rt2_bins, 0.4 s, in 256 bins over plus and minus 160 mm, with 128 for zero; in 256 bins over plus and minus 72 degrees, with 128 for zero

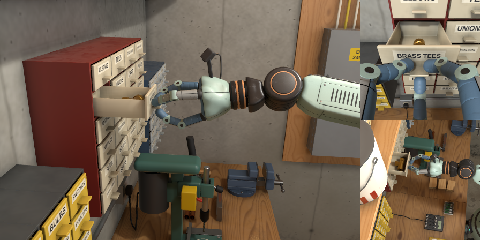R 541 -59 1573, 99 -1 -16, -9 -87 -49, 18, tips 0 -18 145, 13 7 144, -15 9 144. Camera 429 626 1782, 9 -94 -33, -99 -10 1

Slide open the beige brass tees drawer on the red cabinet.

0 124 128 128 128 128 128 175 128 127 129 129 129 129 128 128 128
